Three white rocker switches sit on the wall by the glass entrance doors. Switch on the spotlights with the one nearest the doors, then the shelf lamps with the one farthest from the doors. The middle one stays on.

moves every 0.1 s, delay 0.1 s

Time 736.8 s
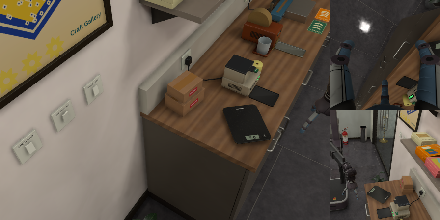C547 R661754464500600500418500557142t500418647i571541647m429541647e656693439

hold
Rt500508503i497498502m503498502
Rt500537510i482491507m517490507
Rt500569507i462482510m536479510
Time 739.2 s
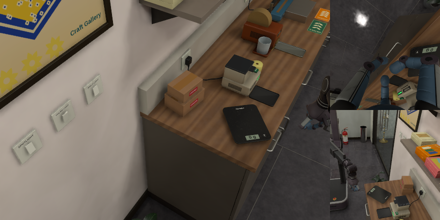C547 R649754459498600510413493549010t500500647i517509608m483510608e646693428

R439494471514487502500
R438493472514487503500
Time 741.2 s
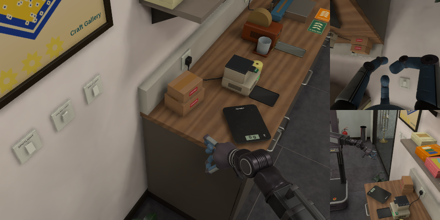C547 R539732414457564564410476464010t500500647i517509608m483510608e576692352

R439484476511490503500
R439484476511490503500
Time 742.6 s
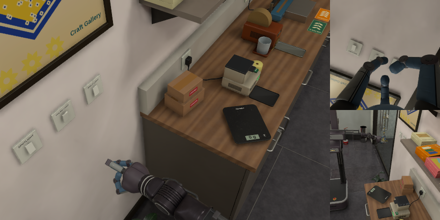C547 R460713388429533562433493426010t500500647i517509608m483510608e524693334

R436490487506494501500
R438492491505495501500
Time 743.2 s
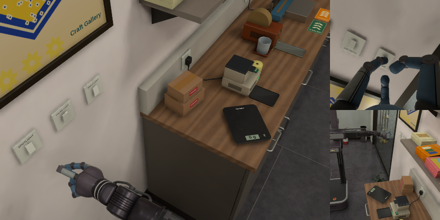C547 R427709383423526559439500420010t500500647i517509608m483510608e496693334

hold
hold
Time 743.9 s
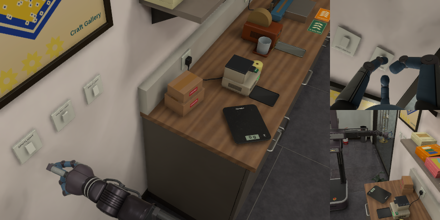C547 R422708384422525558440500420010t500500647i517509608m483510608e491693336

R493497505501501501500
R483494509502501502500
R472492515503501503500
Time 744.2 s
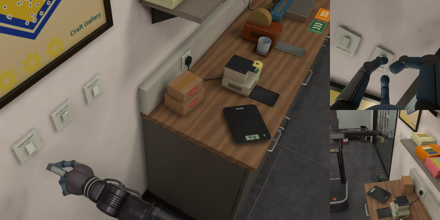C547 R422708385422525558440500420010t500500647i517509608m483510608e491693336

R466492517503500503500
R469493517502500503500
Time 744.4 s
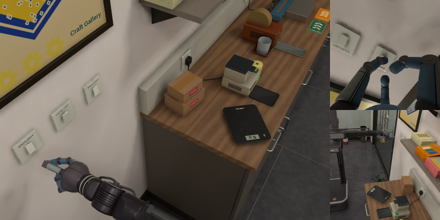C547 R417707387422523559439500420010t500500647i517509608m483510608e486693338

R475495514
R483497510
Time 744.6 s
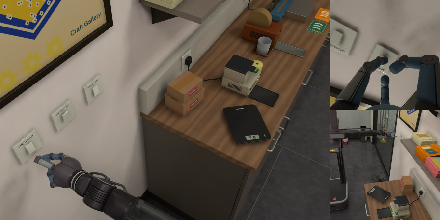C547 R411705390422520559440500420010t500500647i517509608m483510608e481693341

R487498507
R490499506
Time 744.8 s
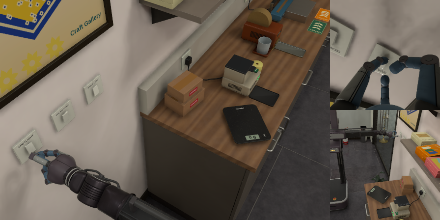C547 R407705393422520559439500420010t500500647i517509608m483510608e477693343

R492499505
R493500505500500500500
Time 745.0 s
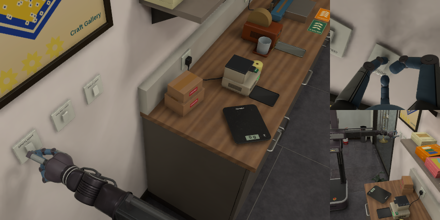C547 R405705394422519559439500420010t500500647i517509608m483510608e475693345

R493499504
R491500505
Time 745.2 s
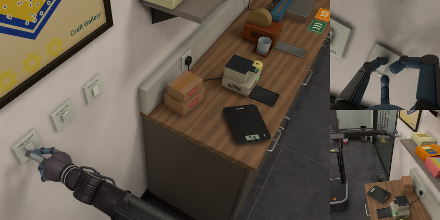C547 R405704394422519559439500420010t500501646i517509608m483510608e474693345

R490500505t500497502
hold
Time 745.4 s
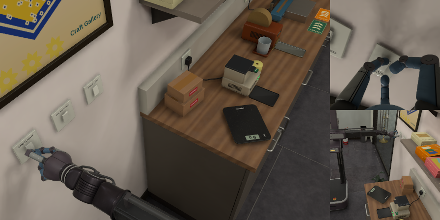C547 R405704395422519560439500421012t500503644i517509608m483510608e474693346

R492500503
Rt500495504
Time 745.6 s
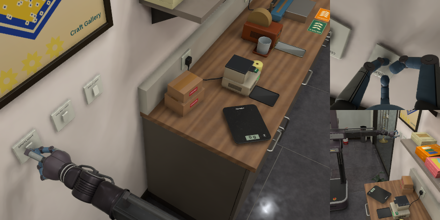C547 R404704395422519560439500421012t500504644i517509608m483510608e473693346

Rt500494504
hold
R494501502t500492505
R501501498
R510501494t500492505
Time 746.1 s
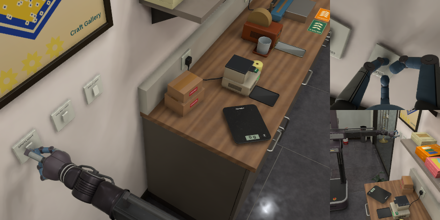C547 R404704395422519559439500420011t500503645i517509608m483510608e473693346

R524501498500501500500t500492505
R537499505t500499500
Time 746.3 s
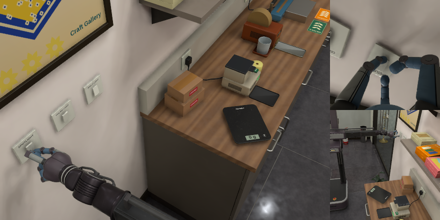C547 R405705394422520559440500420012t500496649i517509608m483510608e474693345

R545499521500503500500t500504498
R547500535500504500500t500505497
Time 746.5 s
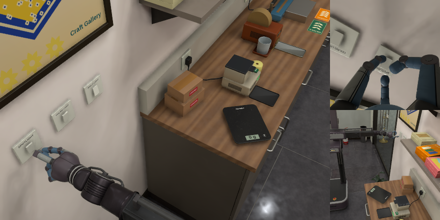C547 R413704395422519560439500421013t500496649i517509608m483510608e480693345

R545500546500505500500
R544500551500505500500
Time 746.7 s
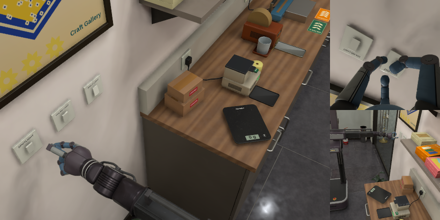C547 R421705402424519562437500423010t500499647i517509608m483510608e487693348

R541500553500505500500
R538500555500505500500
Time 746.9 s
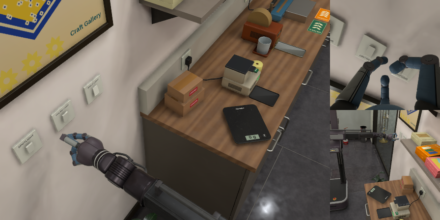C547 R429705411426519564434500425010t500500647i517509608m483510608e493693354

R535500557500505500500
R533500558500505500500
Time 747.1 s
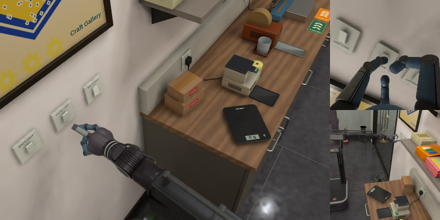C547 R436705421428519566432500426010t500500647i517509608m483510608e498693362

R530500559500505500500
R527500559500505500500
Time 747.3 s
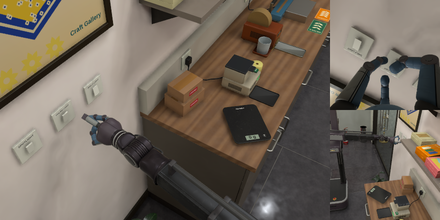C547 R442705431430520569430500429010t500500647i517509608m483510608e502693370

R520499555500505500500
R512499548500504500500
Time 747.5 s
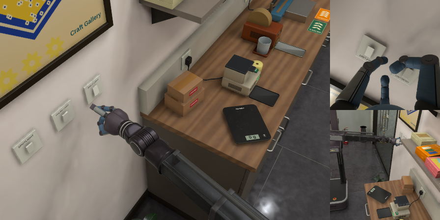C547 R447705442432520571428500431010t500500647i517509608m483510608e505693378

R503499535
R496500525
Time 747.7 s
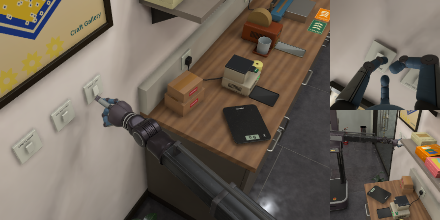C547 R449705450434519572426500432010t500500647i517509608m483510608e506693386

R492500515
R491500510
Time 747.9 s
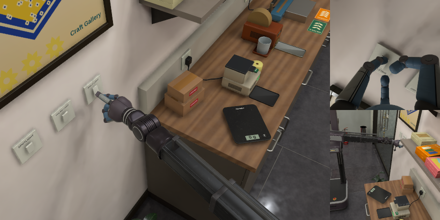C547 R448705454434519572426500433010t500500647i517509608m483510608e506693390

R492499506
R492499504
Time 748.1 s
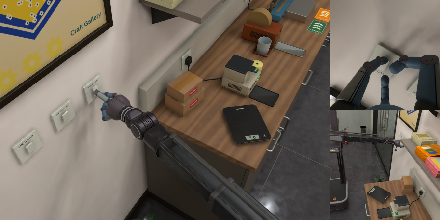C547 R446705456434520572426500433010t500500647i517509608m483510608e504693392

R493499504
R491500504
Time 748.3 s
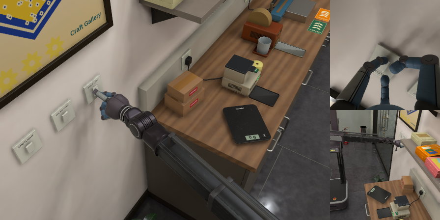C547 R446704457434519573426500433010t500500646i517509608m483510608e503693393

R491500505
R491500504
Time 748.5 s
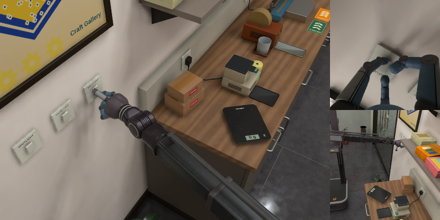C547 R445704457434519573426500433010t500501646i517509608m483510608e502693394

hold
R491500504
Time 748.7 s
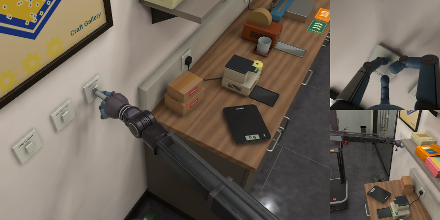C547 R445704457434520573426500433011t500502645i517509608m483510608e502693394

R490500503
Rt500497502
hold
R491500502t500497503
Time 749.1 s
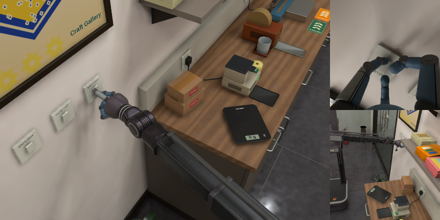C547 R445704457434520573426500433010t500501646i517509608m483510608e502693394

R498500499
R507500494
